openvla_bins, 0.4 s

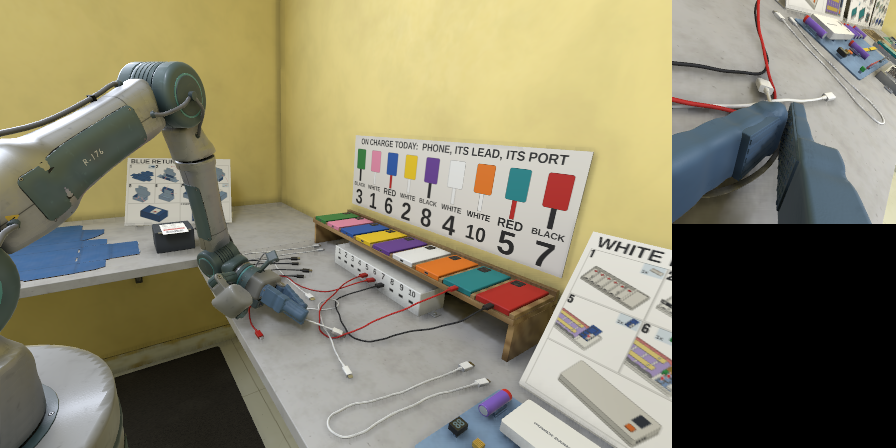R -73 194 706, 83 45 -33, -37 0 -93, 1. Base. Camera 426, 4 -96 -28

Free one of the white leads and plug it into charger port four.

127 115 128 129 130 129 0 128 128 128
